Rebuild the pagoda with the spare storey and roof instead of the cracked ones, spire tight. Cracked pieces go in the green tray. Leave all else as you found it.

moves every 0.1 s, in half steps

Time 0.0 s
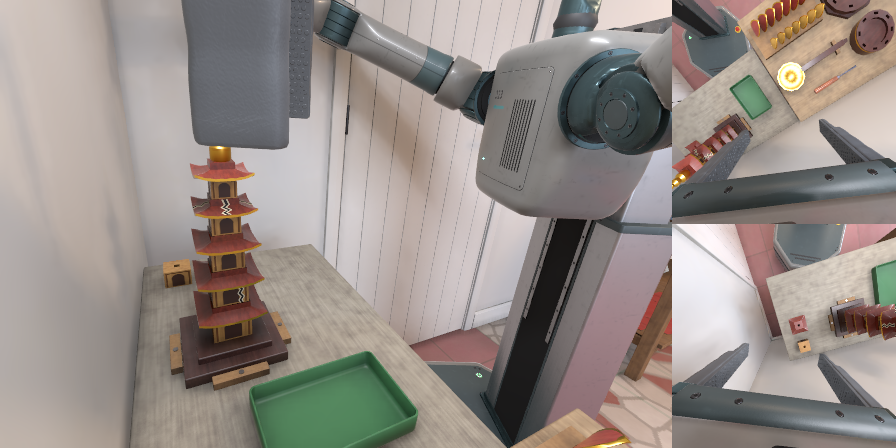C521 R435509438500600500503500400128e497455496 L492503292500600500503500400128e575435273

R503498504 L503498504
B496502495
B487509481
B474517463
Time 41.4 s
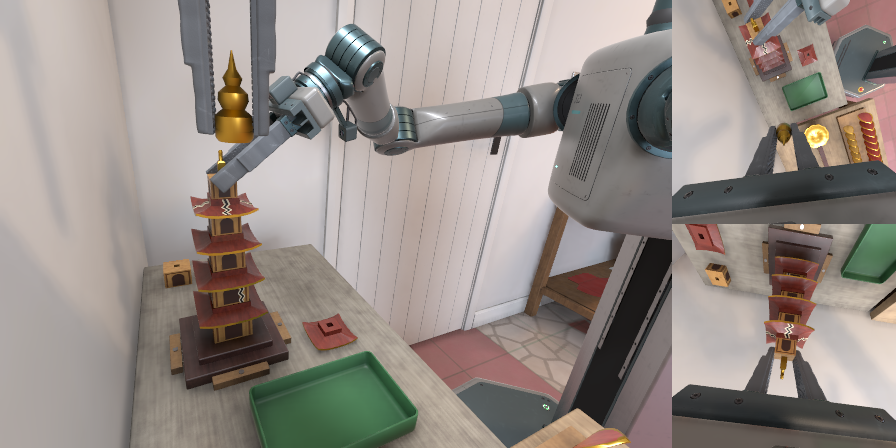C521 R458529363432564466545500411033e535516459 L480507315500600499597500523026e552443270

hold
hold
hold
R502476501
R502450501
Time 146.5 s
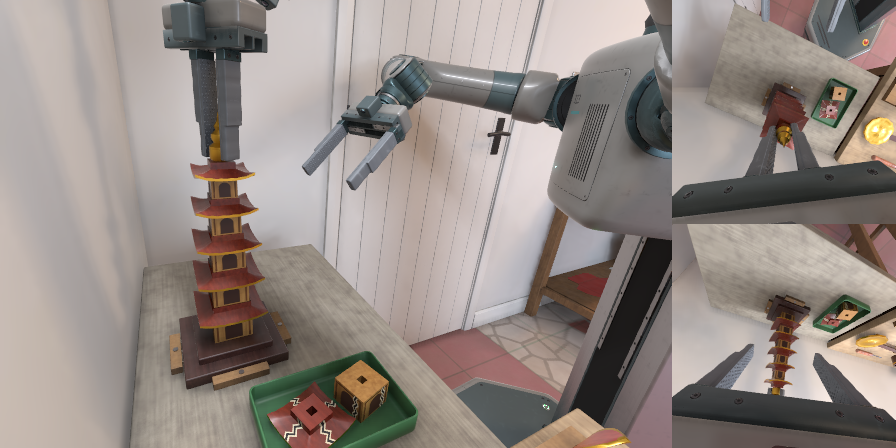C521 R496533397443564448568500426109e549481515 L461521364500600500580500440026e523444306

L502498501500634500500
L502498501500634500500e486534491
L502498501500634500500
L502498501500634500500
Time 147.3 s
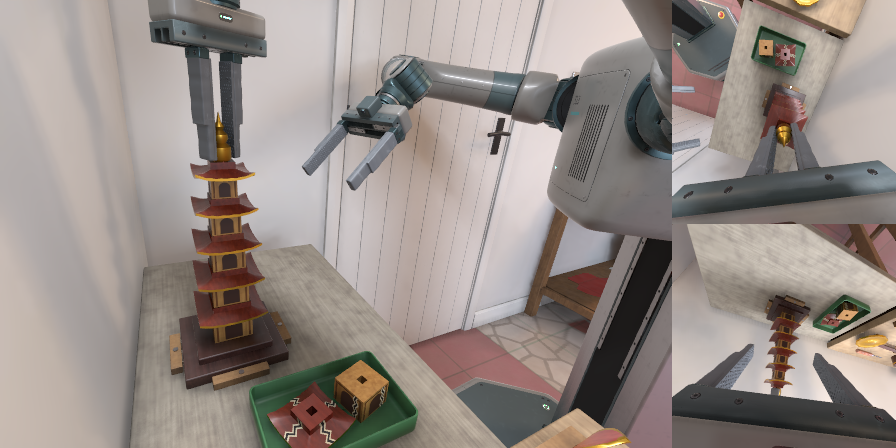C521 R496533397443564448568500426109e549481515 L461521364500600500434500425026e520453302

L502498501500632500500e489526499
L502498501499634502500
L502498501499634502500
L502498501499634502500e488524501
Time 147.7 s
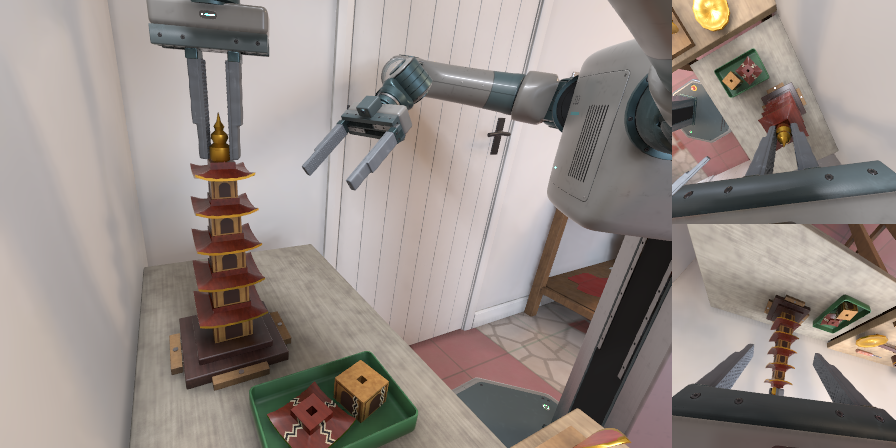C521 R496533397443564448568500426109e549481515 L461521364500600500400500496026e519456301

L502498501499632502500
L502498501499632502500
L502498501499630502500e497500505
L502498501499630502500
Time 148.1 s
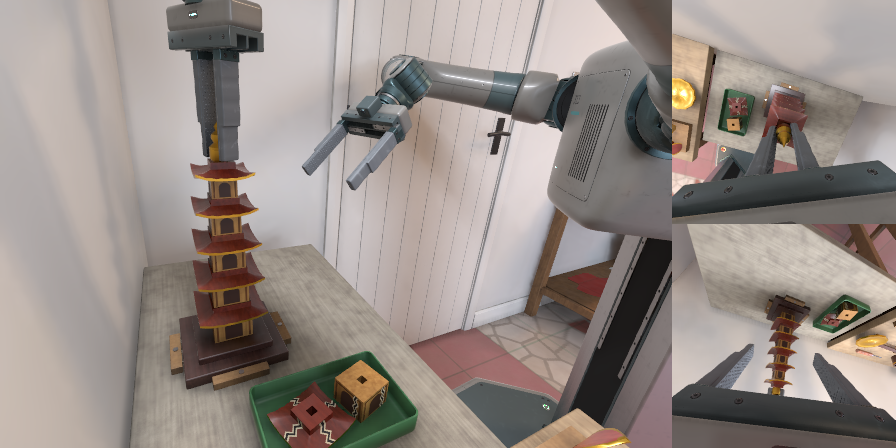C521 R496533397443564448568500426109e549481515 L461521364500600500428500569026e518459301

L502498501499632502500
L502498501499632502500
L502498501499630502500e497498505
L502498501500630500500
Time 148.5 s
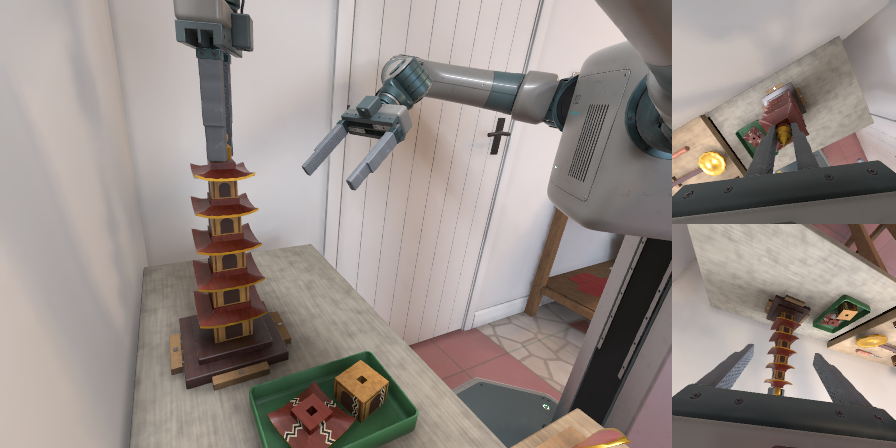C521 R496533397443564448568500426109e549481515 L461521364500600500500500600026e518459301

L502498501500628500500
L502498501500596500500
L502498501500552500500
hold
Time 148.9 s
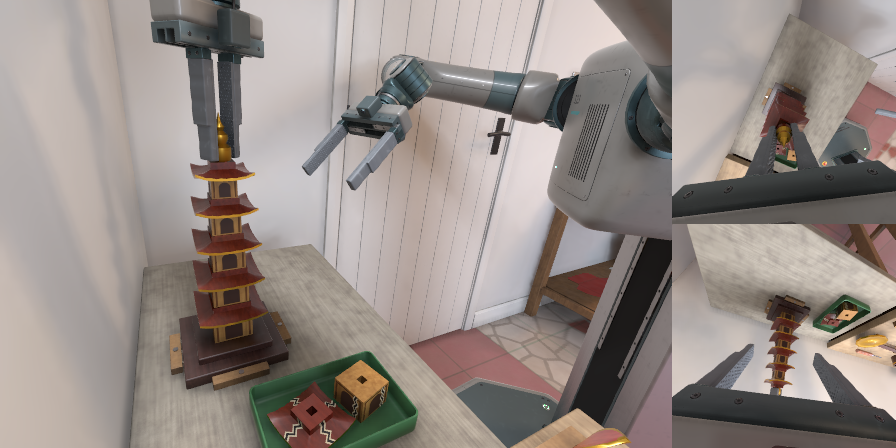C521 R496533397443564448568500426109e549481515 L461521364500600500550500587026e518459301

hold
hold
L502498501500454500513
L502498501500408500500
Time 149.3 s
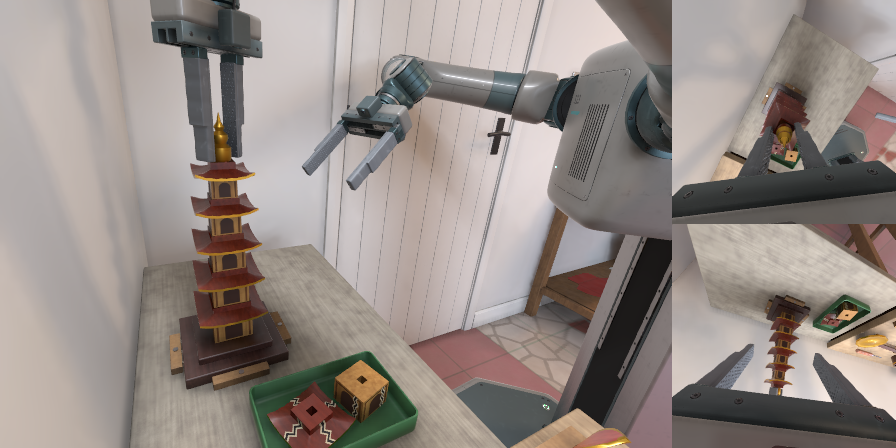C521 R496533397443564448568500426109e549481515 L461521364500600500537500593039e518459301

L504498502500376500500
L504496502499368502500
L504498502499368502500
L504496502499368502500
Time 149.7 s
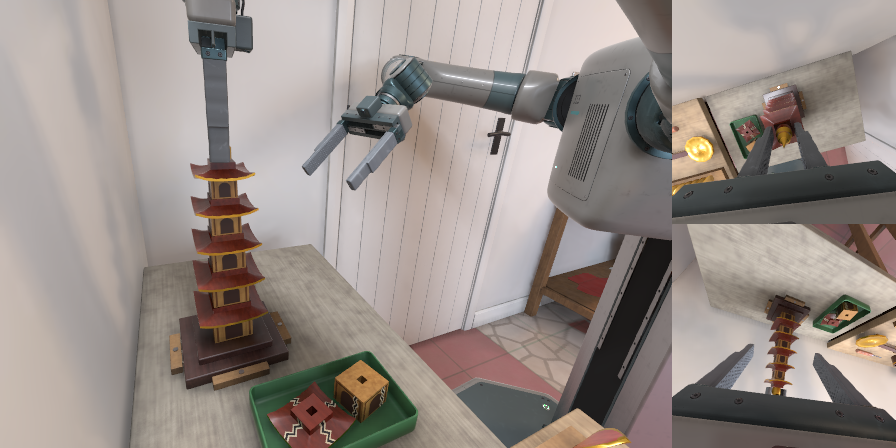C521 R496533397443564448568500426109e549481515 L461521364500600500460500592039e520455302

L504498502500366500500
L504496502502366501500e500484513
L504498502500366500500
L502498501500366500500
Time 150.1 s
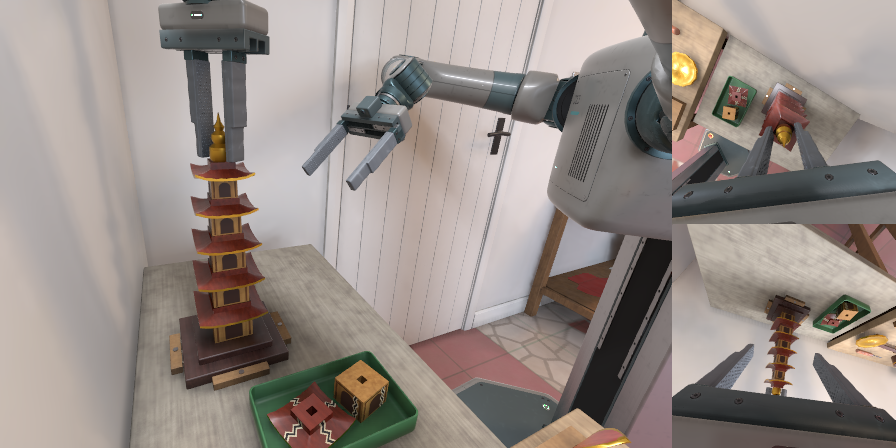C521 R496533397443564448568500426109e549481515 L461521364500600500406500533039e521451303

L502498501500366500500
L502496501500366500500
L504496502500366500500e504480515
L504496502500366500500
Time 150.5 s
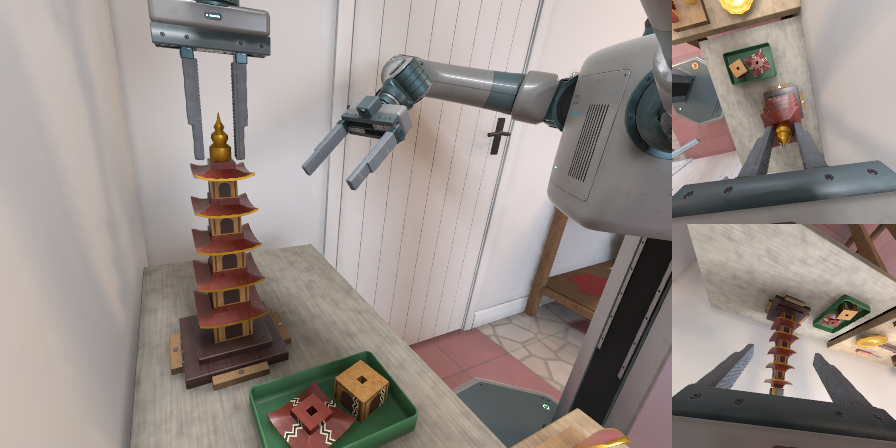C521 R496533397443564448568500426109e549481515 L461521364500600500412500453039e523446305

L504498502500366500500
L502498501500366500500
L504498502499366502500
L504498502499366502500
